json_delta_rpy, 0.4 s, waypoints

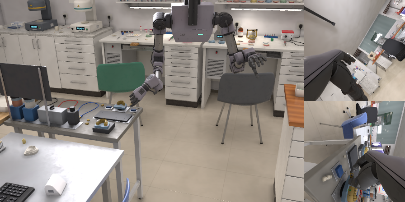R 288 -423 52, -14 -71 -69, 98 -18 -2, 4, tips 15 32 124, 21 59 125, 5 43 68, -12 41 60, -27 39 55. L 559 338 376, 80 19 -57, -60 25 -76, 96, tips 15 12 123, 26 -105 124, 5 -106 125, -16 -106 122, -40 -102 103. Base. Camera 2286 -148 958, -91 -6 -40, -5 100 -3

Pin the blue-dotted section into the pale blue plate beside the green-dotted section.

{"right": {"position": {"x": -1.5, "y": -10.1, "z": 6.0}, "rotation": {"roll": 12.3, "pitch": 7.2, "yaw": 11.9}, "grip": 0.00, "thumb": {"thumb_x": 1.7, "thumb_y": 7.7, "thumb_z": -1.8}, "index": {"index_x": -1.0, "index_y": -6.2, "index_z": -2.1}, "middle": {"middle_x": 0.0, "middle_y": 1.3, "middle_z": -2.8}, "ring": {"ring_x": 0.0, "ring_y": 1.3, "ring_z": -2.8}, "little": {"little_x": 0.0, "little_y": 1.0, "little_z": -2.0}}, "left": {"position": {"x": -0.2, "y": 0.8, "z": 0.3}, "rotation": {"roll": 0.0, "pitch": 0.0, "yaw": 0.1}, "middle": {"middle_x": 0.0, "middle_y": 0.1, "middle_z": 0.0}}, "base": {"forward": -0.3, "left": 0.3, "turn_left": 0.0}}
